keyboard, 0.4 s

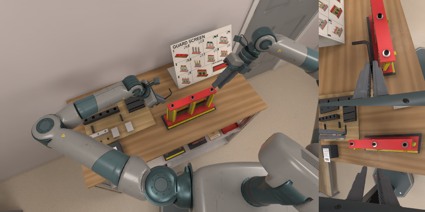R 247 732 488, -45 88 -17, 85 48 21, 24. L -7 868 489, 48 85 21, 41 0 -91, 6. Base. Camera 1084, -3 89 46, 100 3 0

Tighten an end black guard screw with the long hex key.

R> a71 f9 w52 k2 q6 j11 L> d70 r43 w31 i4 l8 x6
